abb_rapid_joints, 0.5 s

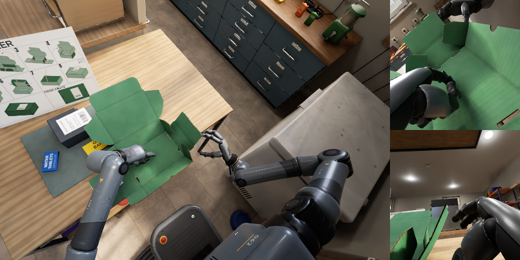R joints 2 82 -65 127 88 66 1, 437 -243 860, 73 61 -31, 60 -36 72, 82, tips 17 -3 123, 28 96 125, 6 96 125, -17 96 121. L joints 35 37 -42 98 78 -66 -42, 534 31 807, 0 -8 -100, -5 100 -8, 0, tips 35 -77 94, 30 -110 121, 6 -40 64, -13 -38 59. Torso joints 626. Base. Camera 310 90 1645, 23 -38 -89, -57 -80 20
T_ROB_R: MoveAbsJ [2.3,82.4,-64.9,126.9,87.7,66.0,0.7], vmax, fine, tool0;
T_ROB_R: g_MoveTo 82.3;
T_ROB_R: Set_thumb [16.7,-3.0,123.4];
T_ROB_R: Set_index [28.0,95.5,125.0];
T_ROB_R: Set_middle [5.6,96.0,124.6];
T_ROB_R: Set_ring [-16.9,95.6,121.5];
T_ROB_L: MoveAbsJ [35.5,36.6,-42.1,98.1,77.9,-66.0,-42.2], vmax, fine, tool0;
T_ROB_L: g_MoveTo 0.0;
T_ROB_L: Set_thumb [35.3,-77.1,94.5];
T_ROB_L: Set_index [29.5,-110.0,120.9];
T_ROB_L: Set_middle [5.6,-40.1,64.4];
T_ROB_L: Set_ring [-13.0,-37.7,59.4];
Set_torso [625.5];
Set_base [0.0,0.0,0.0];

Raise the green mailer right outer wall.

T_ROB_R: MoveAbsJ [5.3,78.5,-57.7,137.8,126.9,68.0,-5.1], vmax, fine, tool0;
T_ROB_R: Set_thumb [16.9,-2.9,123.4];
T_ROB_R: Set_index [27.8,95.7,124.9];
T_ROB_R: Set_ring [-16.9,95.8,121.4];
T_ROB_L: MoveAbsJ [35.9,36.5,-43.3,97.7,76.5,-66.6,-41.5], vmax, fine, tool0;
T_ROB_L: Set_thumb [35.0,-77.7,95.0];
T_ROB_L: Set_index [28.6,-98.7,123.0];
T_ROB_L: Set_middle [5.6,-40.1,64.2];
T_ROB_L: Set_ring [-12.8,-37.7,59.3];
Set_torso [624.6];
